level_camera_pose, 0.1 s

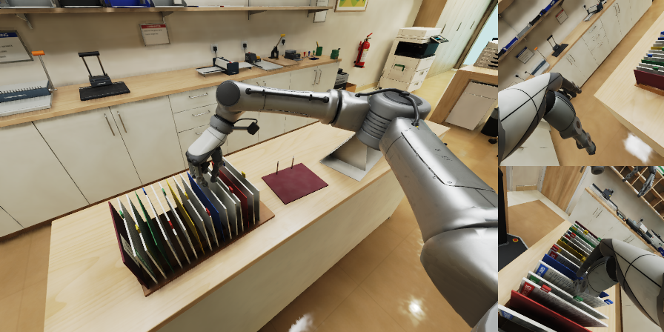R -113 395 439, 0 100 0, -81 0 -59, 1, tips 16 38 134, 18 63 136, 7 47 80, -11 43 72. L -573 208 157, 0 100 0, 25 0 -97, 104, tips 9 10 133, 25 -112 135, 6 -113 135, -11 -113 131. Base. Head -14 38. Camera 586, 0 62 79, 100 0 0
R472599360500600500419500441001t500500500i500500500m500500500r500500500 L357552289500600500525500403104t500500500i500500500m500500500r500500500 B500500500 E500500

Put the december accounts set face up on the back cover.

R472601360500600500419500441000t500501500i499499499
